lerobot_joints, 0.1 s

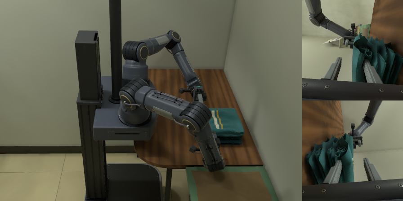R joints 43 65 8 91 43 82 -68, 405 -178 100, 0 100 0, 0 0 100, 50. L joints 50 83 40 102 25 44 -53, 405 9 102, 0 -100 0, 1 0 -100, 50. Torso joints 551. Base. Camera 59 -1469 1163, 5 82 -57, 100 -4 3
{"right_j1.pos": 42.9, "right_j2.pos": 65.0, "right_j3.pos": 7.5, "right_j4.pos": 91.3, "right_j5.pos": 43.3, "right_j6.pos": 81.6, "right_j7.pos": -67.7, "right_grip.pos": 45, "left_j1.pos": 50.3, "left_j2.pos": 82.7, "left_j3.pos": 40.4, "left_j4.pos": 102.1, "left_j5.pos": 25.4, "left_j6.pos": 43.8, "left_j7.pos": -53.3, "left_grip.pos": 45, "t1.pos": 551.3, "forward.pos": 0.0, "left.pos": 0.0, "turn_left.pos": 0.0}

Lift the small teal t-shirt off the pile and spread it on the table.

{"right_j1.pos": 42.9, "right_j2.pos": 65.1, "right_j3.pos": 7.5, "right_j4.pos": 91.2, "right_j5.pos": 43.3, "right_j6.pos": 81.7, "right_j7.pos": -67.7, "right_grip.pos": 41, "left_j1.pos": 50.0, "left_j2.pos": 82.8, "left_j3.pos": 40.2, "left_j4.pos": 101.7, "left_j5.pos": 25.5, "left_j6.pos": 44.0, "left_j7.pos": -52.9, "left_grip.pos": 41, "t1.pos": 551.2, "forward.pos": -0.1, "left.pos": 0.0, "turn_left.pos": 0.0}
